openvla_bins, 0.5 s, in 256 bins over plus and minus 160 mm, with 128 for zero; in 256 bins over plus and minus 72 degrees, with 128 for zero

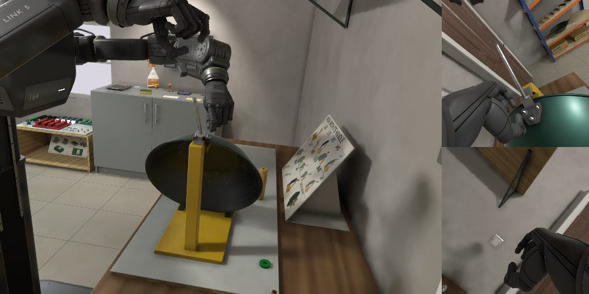R -42 -161 540, 57 80 18, 81 -50 -31, 10, tips 14 23 90, 14 56 92, 5 36 62, -9 34 55, -18 33 50. L -23 -37 775, -7 96 29, -20 -29 93, 6, tips 15 -26 91, 15 -53 92, 5 -36 62, -8 -34 55, -18 -33 50. Base. Camera 538, 8 -94 -33

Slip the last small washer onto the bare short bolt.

128 128 128 128 128 128 32 128 128 128 128 128 128 128 128 128 128 128 128 128 128 128 121 113 209 129 116 124 18 128 128 128 128 128 128 128 128 128 128 128 128 128 128 128 128 128 128
